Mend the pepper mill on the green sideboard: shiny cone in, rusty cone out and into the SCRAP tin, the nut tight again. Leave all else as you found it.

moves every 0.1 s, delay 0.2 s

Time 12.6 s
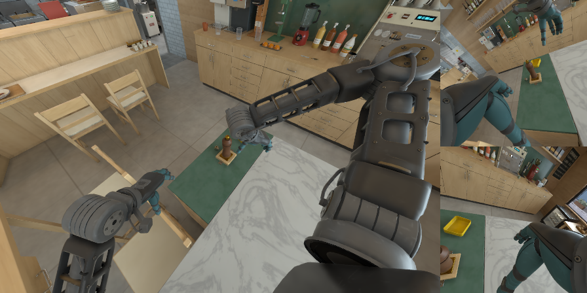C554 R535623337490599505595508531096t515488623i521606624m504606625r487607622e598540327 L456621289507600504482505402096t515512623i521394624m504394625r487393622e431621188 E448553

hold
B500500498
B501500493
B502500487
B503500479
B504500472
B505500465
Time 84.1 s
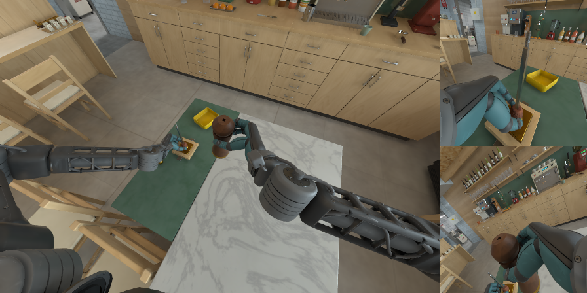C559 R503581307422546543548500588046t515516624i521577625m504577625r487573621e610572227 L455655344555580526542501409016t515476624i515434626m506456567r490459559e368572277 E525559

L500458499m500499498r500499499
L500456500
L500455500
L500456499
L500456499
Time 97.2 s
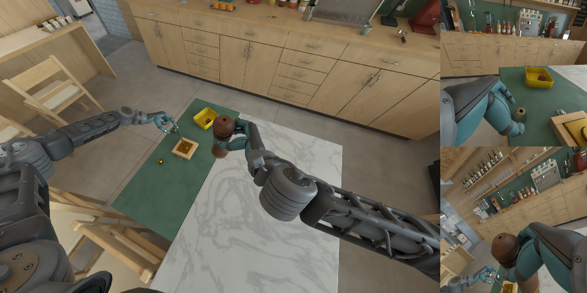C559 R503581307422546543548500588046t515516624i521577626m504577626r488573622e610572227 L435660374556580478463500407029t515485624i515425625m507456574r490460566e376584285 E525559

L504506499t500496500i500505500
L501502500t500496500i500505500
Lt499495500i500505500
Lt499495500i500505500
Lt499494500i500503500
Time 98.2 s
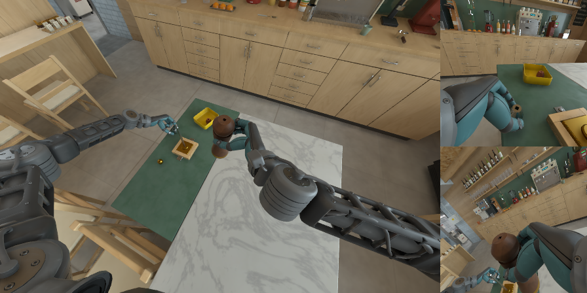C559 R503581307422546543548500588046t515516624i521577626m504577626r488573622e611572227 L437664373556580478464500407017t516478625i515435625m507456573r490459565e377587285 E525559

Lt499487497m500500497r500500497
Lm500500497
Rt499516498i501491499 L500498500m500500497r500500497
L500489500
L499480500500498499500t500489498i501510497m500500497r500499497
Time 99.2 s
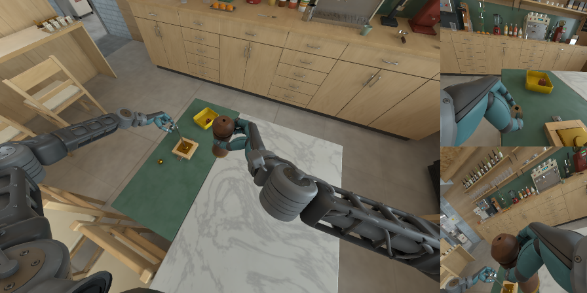C559 R503581307422546543548500588046t514516624i522577626m504577626r488573622e611572227 L436656372563576484474500403017t515478624i515435625m507456564r490458557e373583281 E525559

L521465496501503507500t502488498i502512497m500500499
L523454495502508510500t502487497
L522452489502508511500
L517452481502504510500t501487497r500500499
L513454476502498507500i502513496
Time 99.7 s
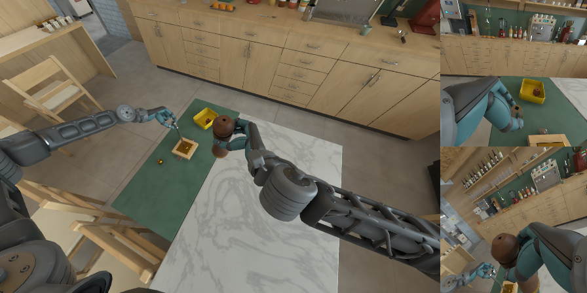C559 R503581307422546543548500588046t515516624i521577626m504577626r488573622e610572227 L444642368558581487478500402017t516477625i515435626m507455563r490457557e368575277 E525559

L507461472500490502500
L503468470499482498500
L500472470499478495500
L499473469500476494500
L498473467500476494500
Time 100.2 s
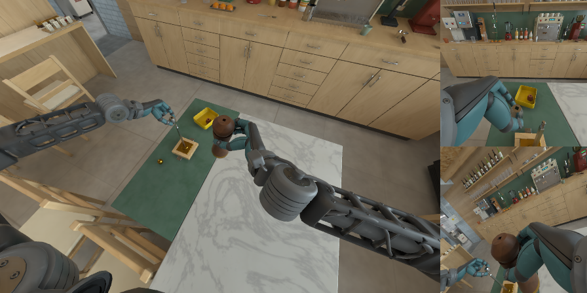C559 R503581307422546543548500588046t515516624i521577626m504577626r488573622e610572227 L448621355554584497494501400017t516477625i515435625m507455563r490457556e361567267 E525559

L498477472500481495500
L498485480500487496500
L499492490500493497500
hold
hold
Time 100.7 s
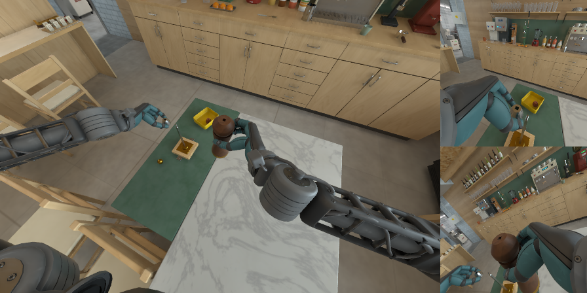C559 R503581307422546543548500588046t515516624i521577626m504577626r488573622e610572227 L448610342558580517527501404017t516477625i515435625m507455563r490457556e356561253 E525559

hold
L507501502
L513501504500499500500
L517501506
L516502506
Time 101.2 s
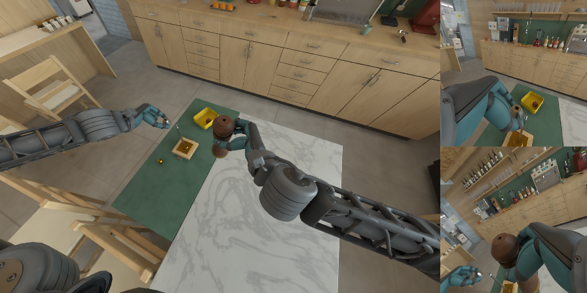C559 R503581307422546543548500588046t515516624i521577626m504577626r488573622e611572227 L449610342559579517528500404017t516477625i515435625m507455563r490457556e356561253 E525559

L512504504
L507506503
L503507501500499500500
L501507500
L501507500
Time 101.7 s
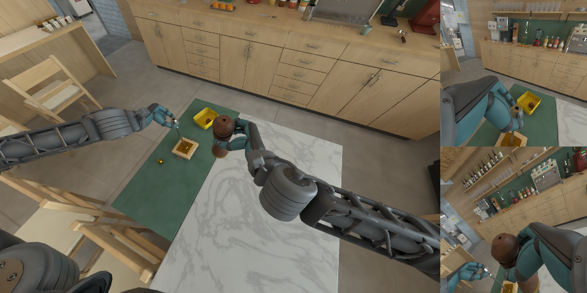C559 R503581307422546543548500588046t515516624i521577626m504577626r488573622e610572227 L455612344558579518529500404017t516477625i515435625m507455563r490457556e359564261 E525559

L500507500
L500504500
hold
hold
L500504501
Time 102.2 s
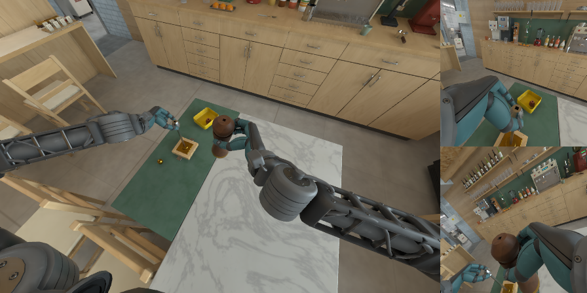C559 R503581307422546543548500588046t515516624i521577626m504577626r488573622e610572227 L456615344558579518529500404017t516477625i515435625m507455563r490457556e359564262 E525559

L500509500
L500512500
L500512500
Rt502516497i499491498r500497499 L500513501
L500517501
L500526500
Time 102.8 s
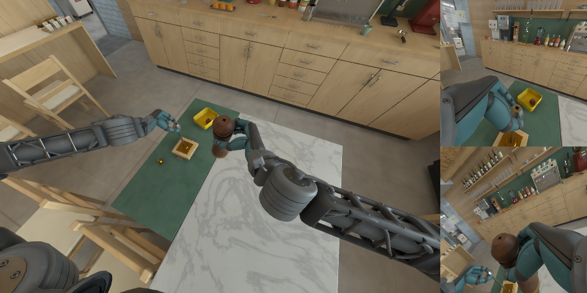C559 R503581307422546543548500588046t515516624i521577626m504577626r488573622e610572227 L456619344558579518529500404017t516477625i515435625m507455563r490457556e359565263 E525559

L500535500
L500540500
L500541501
L500541501
L499539501
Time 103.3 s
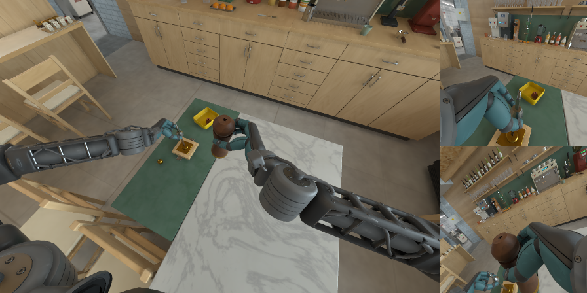C559 R503581307422546543548500588046t516516624i521577625m504577625r488572621e610572227 L455634344558579518529500404017t516477625i515436625m507455563r490457556e361568267 E525559

L499533501
L500526501
L500519500
L500514500
L500507501
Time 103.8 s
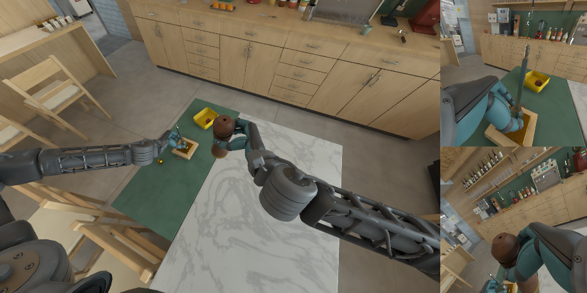C559 R503581307422546543548500588046t516516624i521577625m504577625r488572621e610572227 L455653345558579518529500404017t516477625i515436625m507455563r490457556e365574272 E525559

Rt500517497i500491499r500498500
Li501511497
hold
L500501500t501490498i501508498
Lt500497499i500503499
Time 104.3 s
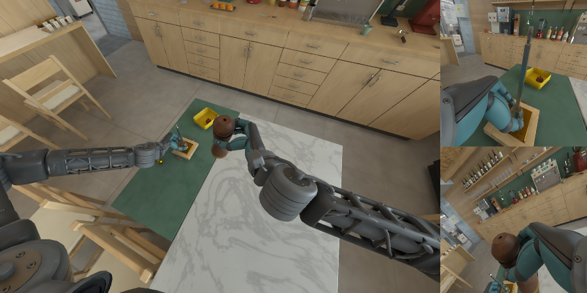C559 R503581307422546543548500588046t516516624i521577625m504577625r488573622e610572227 L455657345558579518529500404017t516478625i515436625m507455563r490457556e365575273 E525559

Lt500501500i500499500
Lt500503500i500497500
Lt500505500i500495500
Lt499511500i500485500m500501505r500502504
Rt499516497 Lt499506500i500488500m500502507r500503506
Lt499502500m500502507r500502508
Lm499500506
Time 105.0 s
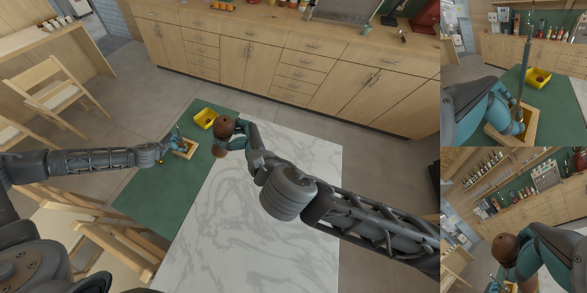C559 R503581307422546543548500588046t515516624i521577625m504577625r488573622e610572227 L455657345558579518530500404031t516486625i515425625m507456566r490459558e366575273 E525559

Lr500500504
Lm500499503
hold
L499498500m500500501r500500501
L496492499
L492486498
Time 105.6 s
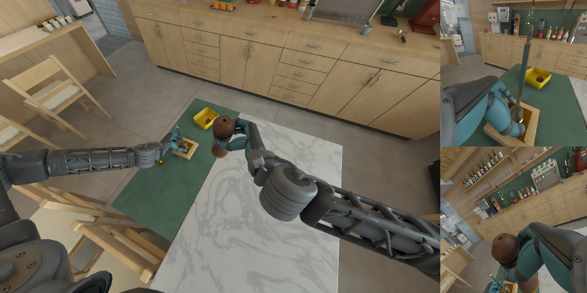C559 R503581307422546543548500588046t514516624i521577625m504577625r488573622e610572227 L455657345558579518530500404032t515486625i515421625m506457574r490460565e366575273 E525559

L488482497
L487480496
Rt501517497 L487478496
L488478496
L489482497
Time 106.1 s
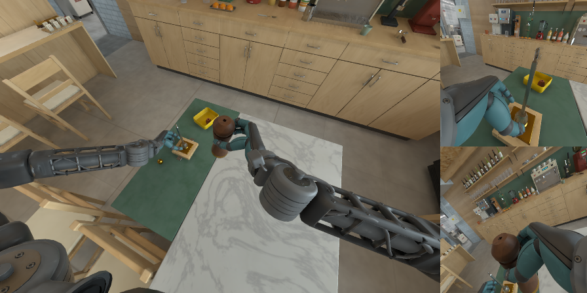C559 R503581307422546543548500588046t514516624i521577625m504577625r488573622e610572227 L451650343558579518530500405032t515486625i515421625m506457574r490460566e362570268 E525559

L491487497
L495492499
hold
hold
hold
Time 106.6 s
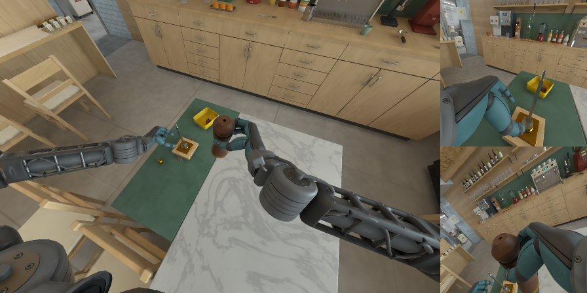C559 R503581307422546543548500588046t514516624i521577625m504577625r488573622e611572227 L446641342558579518530500404032t515486625i515421625m506457574r490460566e359564261 E525559

hold
Rt502517497r500497499 Lt500502500i501496501m500500504
Lt500510501i503487502m499496522
Lt500520500i505480500m499475542
Lt500522498i506482498m500451543
Lt500516497i506486497m501443527
Lt500508498m501463508
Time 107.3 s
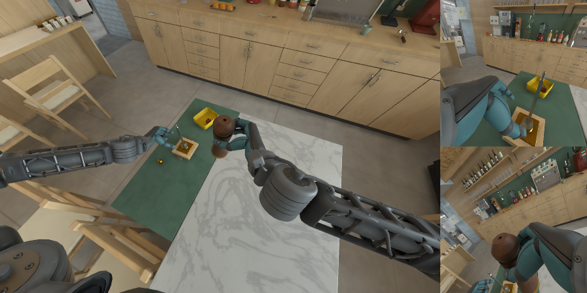C559 R503581307422546543548500588046t515516624i521577625m504577625r488572621e610572227 L446641342558579518530500404051t515496626i518408627m505452598r490460566e359564261 E525559

Lm501481500
Lm500493500
hold
hold
hold
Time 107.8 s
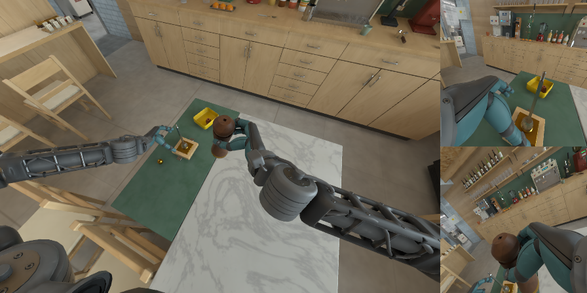C559 R503581307422546543548500588046t515516624i521577625m504577625r487572621e610572227 L446641342558579518530500404096t515512623i524394624m506394625r490460566e359564261 E525559

hold
hold
hold
hold
hold
hold
hold
hold
Rt500516497
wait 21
R493499506 L508505508499496505500t500485501i500514501m500510500
R485499512 L513508515496492511500t500483501i500516501m500512500
R476498520499500499500e479495525 L503503514493487517500t500485501i500514501m500512500
R471498524e472494529 L483495506490483522500i500505500m500512500
R466498526499500499500e468495530 L464488493488482523500t500497500i500501500m500506500
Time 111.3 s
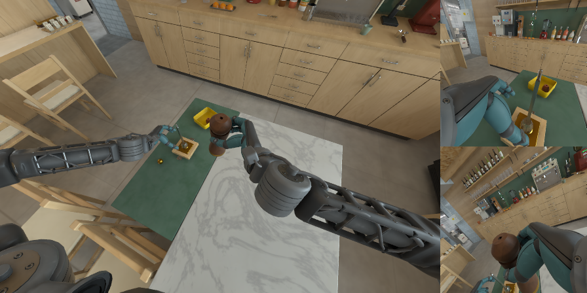C560 R500581309422546543548500588046t515516624i521577625m504577625r487572621e608572230 L448643345551584519535500406081t515500624i524406625m506401625r490460566e361568267 E525559

R465498527499500498500e465496529 L454485483488484521500t500492500i500503500m501500500r500500499
R465498528e464494527 L457491471488489518500t500498500i500504500m500504500r500499500
R465497527500500499500e462492525 L468500462489493516500t500497500i500502500m500503500
R465497527500500498500 L487515460491498512500t500502500i500502500m500504500r500500501
R465496528 L502527465494501508500m500502500
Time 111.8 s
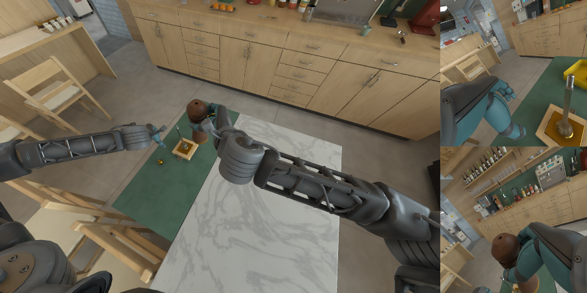C559 R483581323423549542548500588046t515516624i521577625m504577625r487572621e591570245 L430640339513599510559500419063t515490624i524413625m506410625r490460566e363569269 E525559

R465497529499501499500e457490518 L506530478497502504500
R466499528499501499500e459479514 L504526489
R468505526500500498500e461484511 L501515497
R472515523500500498500e463498509
R482529514e477518506
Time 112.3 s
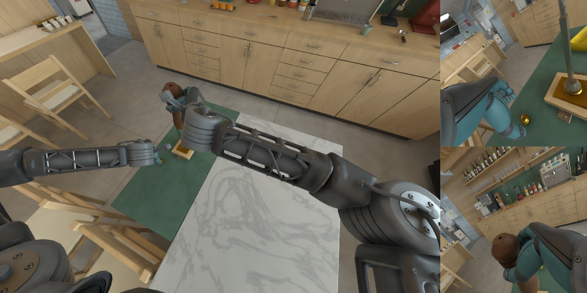C559 R464579338425551541548500588046t515516624i521577625m504577625r487572621e569564255 L428650324500600500559500419062t515491624i524415625m506415625r490460567e363571270 E525559

R492540506
R500546502
R501545500
R500544499e499534496
R500541499e497539494
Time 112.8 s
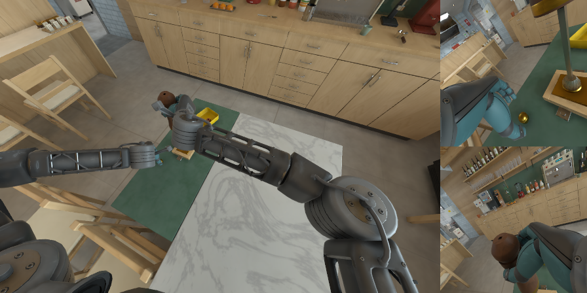C559 R456595344426553541548499588046t515516624i521577625m504577625r487572621e559572257 L428652324500600500559500419062t515491624i524415625m506415625r490460567e364572271 E525559

R500534499e497532494
R500525500
R500516500t499516498m500494498r501498500 L500500500
R500511500
R500510500
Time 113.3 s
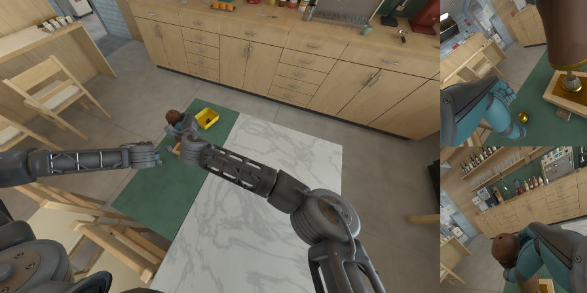C559 R456614344425552541548499588046t515516624i521577625m504577625r487572621e557588255 L428652324500600500559500419062t515491624i524415625m506415625r490460567e364572271 E525559

R500509500
hold
R500501500t501517497i500492499
hold
hold
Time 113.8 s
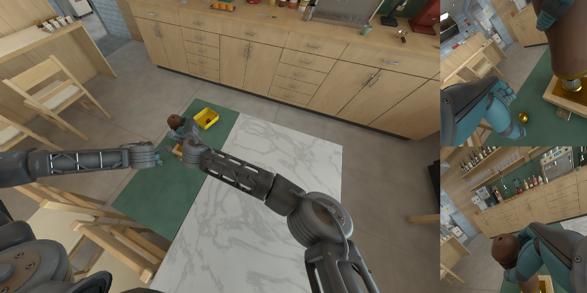C559 R456619344425552541548499588046t514515624i521576625m504576625r488573622e557591254 L428652324500600500559500419062t515491624i524415625m506415625r490460567e364572271 E525559

R500504500t502518497i500491499 L500505500t500495500i500505500m500505500
R500509500 L500510500
R500512500e497513496 L500512499i500505500m500505500
R500512500e497516495 L500512499t500496500i500505500m500505500
R501514500 L500513500t500496500i500505500m500505500
R501516500 L500513500t500496500i500505500m500505500
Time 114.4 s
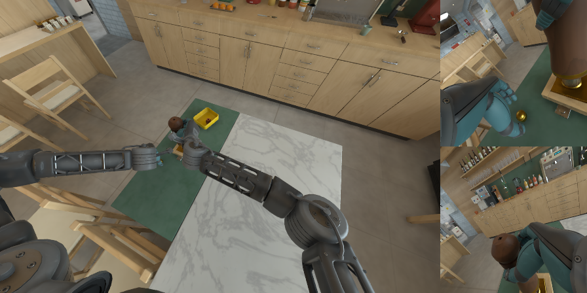C559 R456623344425552541548499588046t515516624i521577625m504576625r488573622e556594253 L428656324500600500559500419052t515487624i524420625m506420625r490460567e364573271 E525559

R501517500 L501511500t500496500i500505500m500505500
R500516500 L500510500t500496500i500505500m500505500
R500514500 L500507500t499496500i500505500m500505500
R500510500 Lt499496500i500505500m500505500
Lt500496500i500505500m500505500
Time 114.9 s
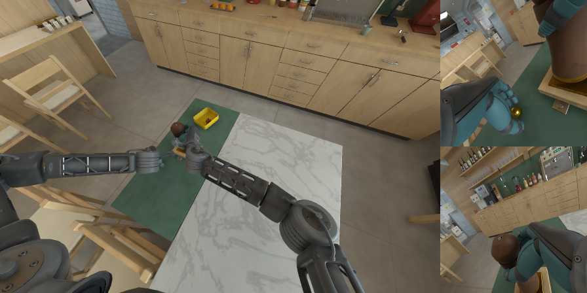C559 R456631344425552541548499588046t515515624i522577625m504576625r488573622e555600251 L428662324500600500559500419038t516481624i524428625m506428625r490460567e365575273 E525559

R500501500 Lt500495500i500505500m500505500
Lt500495500i500505500m500505500
Lt500495500i500506500m500505500
Lt500495500i500506500m500505500
Lt500495500i500506500m500505500
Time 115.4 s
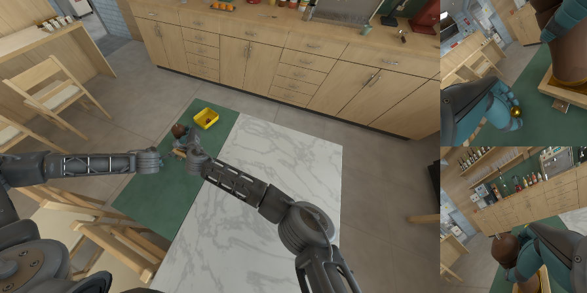C559 R456633344425552541548500588046t515516624i521577625m504576625r488572622e554601250 L428662324500600500559500419024t515474625i524436626m506436626r490460567e366575273 E525559

Lt500499500i500500499m500506500
Lt501492498i499504498m500503498r500500499
Lt502485496i499507498m500504497r500500497
Lt501485496i499507498
Lm500505497r500500497
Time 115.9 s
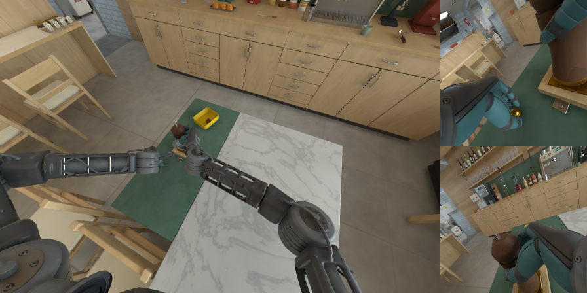C559 R456633344425552541548500588046t515516624i521577625m504576625r488572622e554601250 L428662324500600500559500419019t515473625i524439625m506440626r490460566e365575273 E525559

Lr500500497
L500498501i498508498r500500497
L500488503r500500497
R500500501 L499476506t502486496m500506498r500500497
L498466514500497500500i499508497
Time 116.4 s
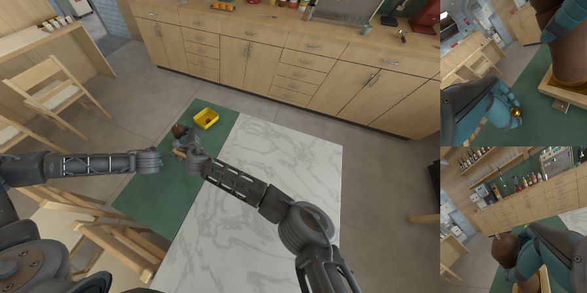C559 R456633344425552541548500588046t515516624i521577625m504576625r488572622e554601250 L428662324500600500559500419018t515472624i524439626m506439625r490460561e365575273 E525559

L497460524500494500500t502485496i499509497r500499497
L496457534500492500500t502483495i498510497m499507497
L495456539500491500500t502482495i498510497m499508497
L496455541500490500500r500499499e509498516
L498454540500489500500
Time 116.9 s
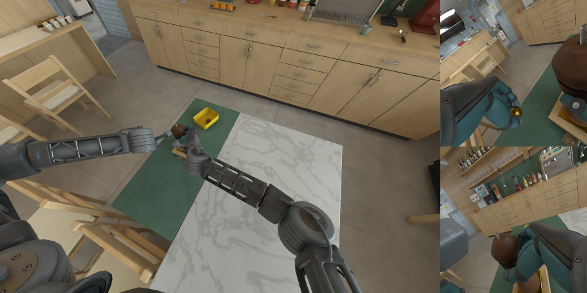C559 R456633344425552541548500588046t515515624i521577625m504576625r488572622e554601250 L427643335500600500566500425017t515472624i524439626m506440625r490459557e365572273 E525559

L505452536501487500500
L511455529500486500500r500499499
L514466517500486500500
L513481506500487500500
L512489499501489500500
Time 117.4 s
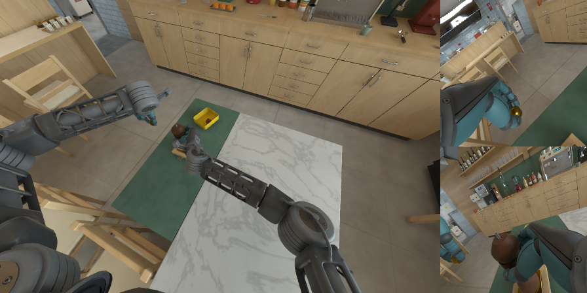C559 R456633344425552541548500588046t515515624i521577625m504576625r488572622e554601250 L429619353501600500581499441017t515471624i524439626m506440625r490457556e373572284 E525559

L512490499500489500500e515495514
L513490499500489500500e514482514
Re500500500 L513489500500489500500e515472513
L514489498500488500500e517469512
L519488493500485500500e522463513
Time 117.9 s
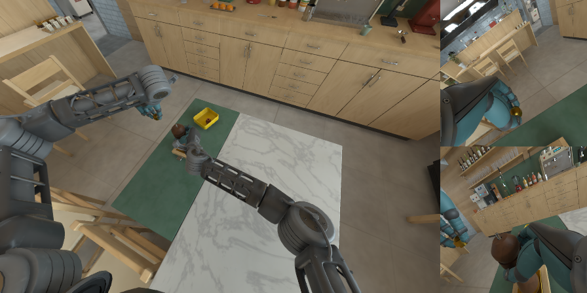C559 R456633344425552541548500588046t515515624i521576625m504576625r488572622e554601250 L435613353501600500591499458017t515471624i524439626m506440625r490457555e382570292 E525559

L526488489500482500500e527460513
L528487487500480500500e531461512
L530488485499478500500e534466511
Rt502519497i499491499m500495499r500497499 L531490484499476500500e536471510
L526499487500482500500e530479507
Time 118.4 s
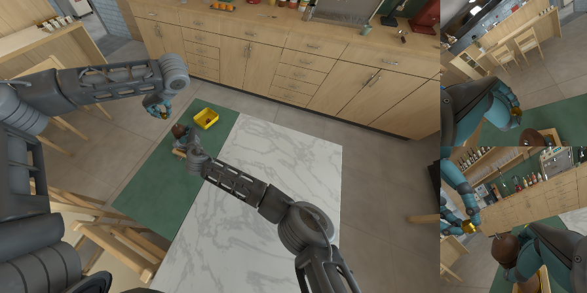C559 R456633344425552541548499588046t515515624i521577625m504576625r488572622e554601250 L446607349500600501599500486017t515471624i524439626m506440625r490457555e394551299 E525559

L516511493500491500500e518490504
L506513497
L502507499
hold
hold
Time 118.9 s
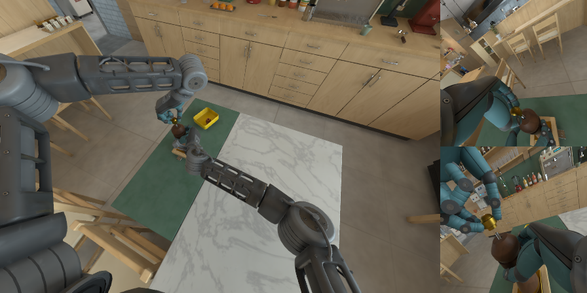C559 R456633344425552541548499588046t516516624i521577626m503576625r488572621e554601250 L456609344500600500599500511017t515471624i524439626m506440625r490457555e406542302 E525559

hold
L499503501
L498506502
Rt500518497i499490498r500498500 L499507502
L500506501
L500505500
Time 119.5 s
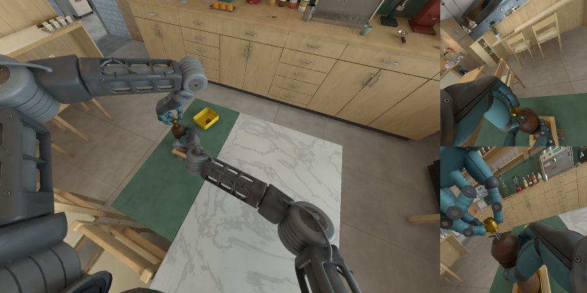C559 R456633344425552541548499588046t516516624i521577626m503576625r488572621e554601250 L456610344500600500599500511017t515471624i524439626m506440625r490457555e406543302 E525559

L500505500
hold
hold
hold
L500502500
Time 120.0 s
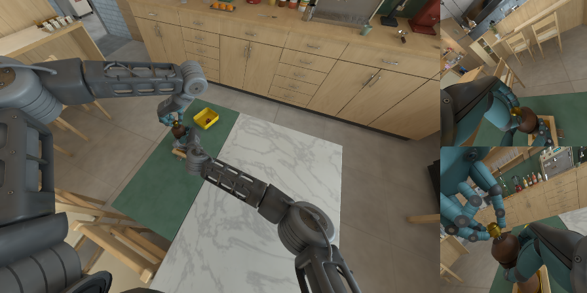C559 R456633344425552541548499588046t515516624i520577625m503576625r488572621e554601250 L456613344500600500599500511017t515471624i524439626m506440625r490457555e407544303 E525559

L500504500
L500504500
L500504501500501500500
L500502501500508500500
L500502500500519500500
L500502500500535500500e483496492
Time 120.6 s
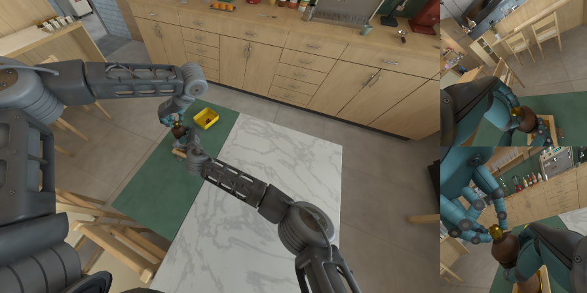C559 R456633344425552541548499588046t515516624i520577625m503576625r488572621e554601250 L456614344500600500599500510017t515472624i524439626m506440625r490457555e407545303 E525559

L500502501500548500500
L501502501500555500500e465501483
Rt499518497i500490499m501495499r501497499 L501502500500557500500
L502502500500558500500e451524475
L502501500501558500500e449536471
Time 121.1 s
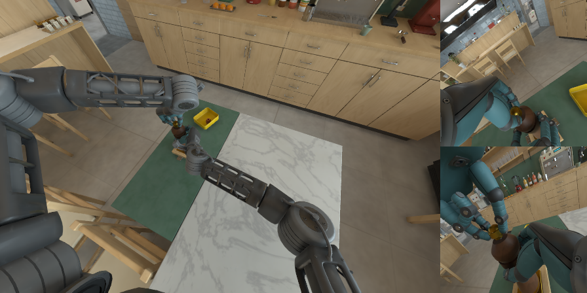C559 R456633344425552541548499588046t515516624i520577625m503576625r488572621e554601250 L456614345500600500585500448017t515472624i524440626m505440625r490457555e396544298 E525559

L501501500501558500500
L501502499501557500500
R501500500 L501501499501553500500t500483494i498510496m501506497
L501501499501549500500
L501501499500545500500
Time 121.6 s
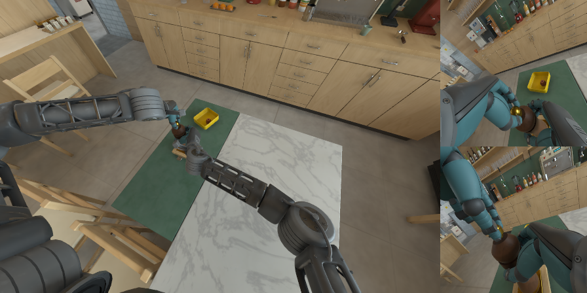C559 R456633344425552541548500588046t514516624i521577626m504576625r488572621e554602250 L457615345500600500509500400017t516472624i524440626m505440625r490457555e373559283 E525559

L501501499500542500500
L501501499500541500500
L500501499500541500500
L500501499500541500500
L500501499500541500500
